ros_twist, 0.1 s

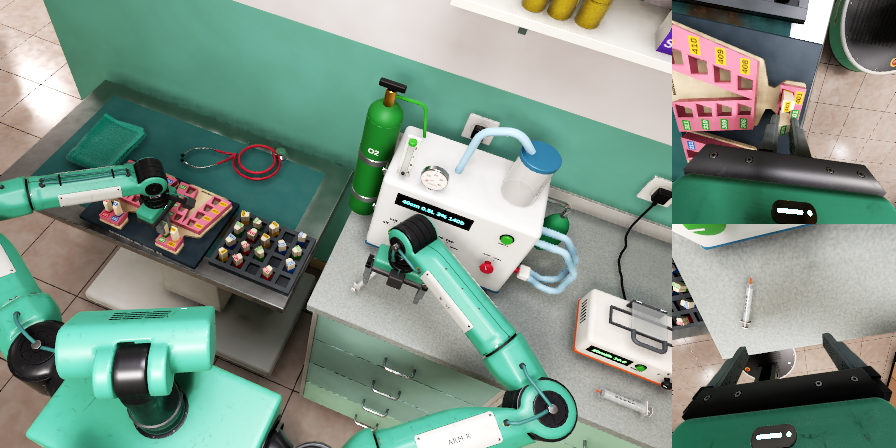R 512 -264 257, 0 0 -100, 0 -100 0, 110. L 529 365 86, 0 2 -100, -100 3 1, 15. Camera -79 -243 1248, 57 13 -81, 36 -93 11

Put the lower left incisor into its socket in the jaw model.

right_twist: {linear: {x: 0.000, y: 0.000, z: 0.000}, angular: {x: 0.00, y: 0.00, z: 0.00}}
right_gripper: {position: 0.110}
left_twist: {linear: {x: 0.000, y: 0.000, z: -0.024}, angular: {x: 0.00, y: 0.00, z: 0.00}}
left_gripper: {position: 0.011}
